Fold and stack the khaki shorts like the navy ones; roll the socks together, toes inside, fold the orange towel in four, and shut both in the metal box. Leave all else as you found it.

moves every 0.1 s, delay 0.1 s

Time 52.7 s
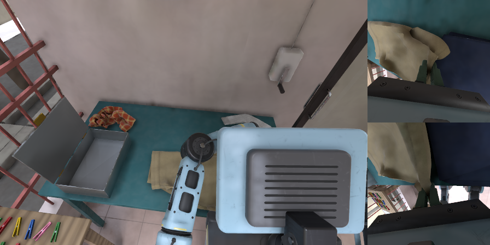C548 R558687322457590506589544488007e656645317 L562687365457590506589544488010e512626339

B502464500
B501464500
B501466500
B502468500
L500500500 B502471500
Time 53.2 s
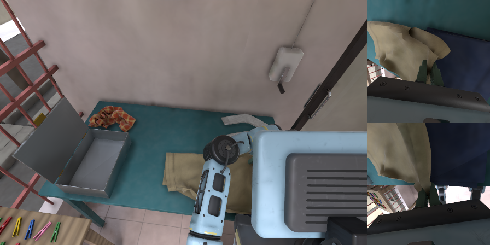C548 R577687320457590506589544488007e676645315 L582687363457590506589544488010e531626337

B501475500
B501479500
B501484500
B501489500
B500494500
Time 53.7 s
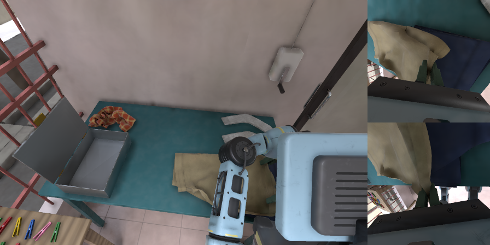C548 R589687319456590506589544488007e689645314 L594687362456590506589544488010e544626336

hold
hold
hold
hold
hold
hold
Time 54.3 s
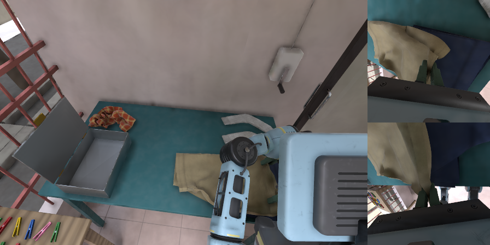C548 R590687319457590506589544488007e690645314 L595687362457590506589544488010e546626336

R502505500 L502505500
R503511500 L505510500
R504515500 L506514500
R505516500 L507515500
R505517500 L507516499
